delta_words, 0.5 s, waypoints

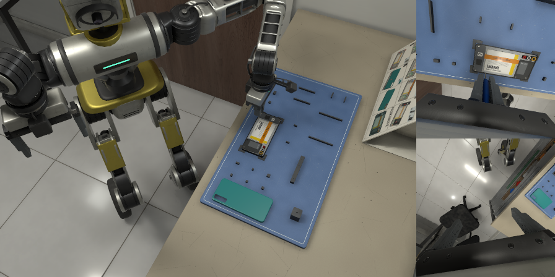R -347 677 450, 0 100 0, 92 0 40, 110. L 119 988 753, 0 100 0, -49 0 -87, 12. Base. Camera 1059, -3 83 55, 100 4 0

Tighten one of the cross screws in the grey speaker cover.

R right 0 L right 9 away 17 ccw 54 close 3 B500500500
